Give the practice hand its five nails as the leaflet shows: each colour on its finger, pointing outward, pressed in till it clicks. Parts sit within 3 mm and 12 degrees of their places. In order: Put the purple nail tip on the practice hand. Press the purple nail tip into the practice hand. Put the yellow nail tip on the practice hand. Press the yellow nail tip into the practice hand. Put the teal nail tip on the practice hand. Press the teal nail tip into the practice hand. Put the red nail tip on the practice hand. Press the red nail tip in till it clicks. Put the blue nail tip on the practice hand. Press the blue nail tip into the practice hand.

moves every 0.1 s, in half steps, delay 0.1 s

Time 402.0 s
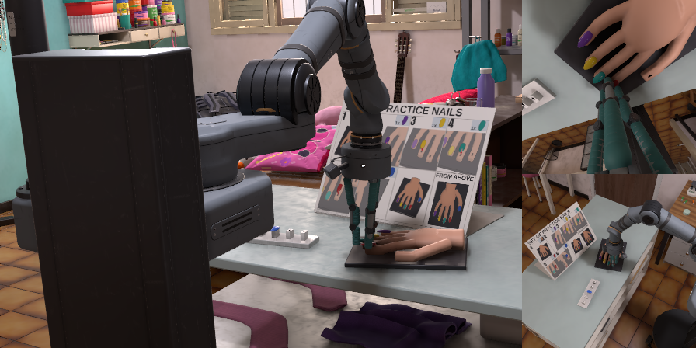C513 R545638656495600502597506475021e531522620

R502496500
R502488500500500504500
R506484498503502516500
R510488495506502526500
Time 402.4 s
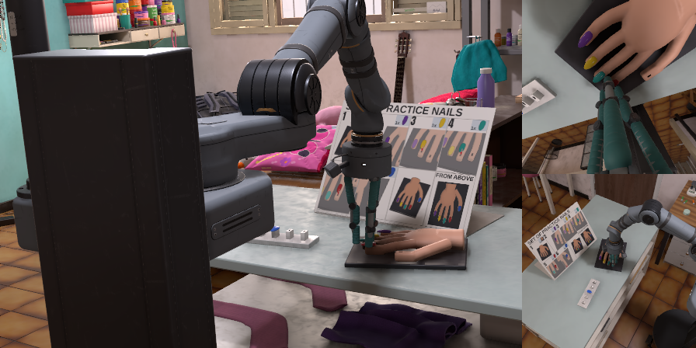C513 R546637656494600502597507475021e532521619

R510494495505502520500
hold
R498500502
R498500502500500500479
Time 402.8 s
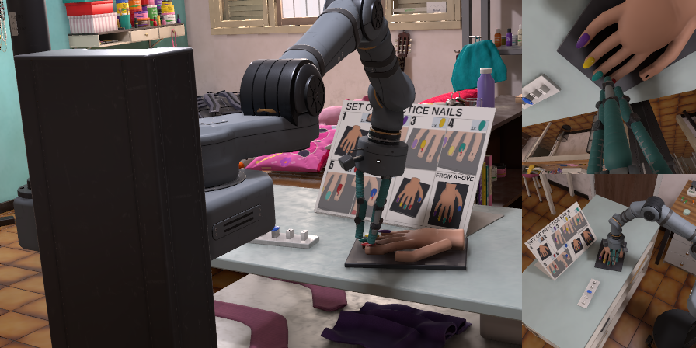C513 R547635656481598505595520474021e538523616

R502500500
hold
hold
hold
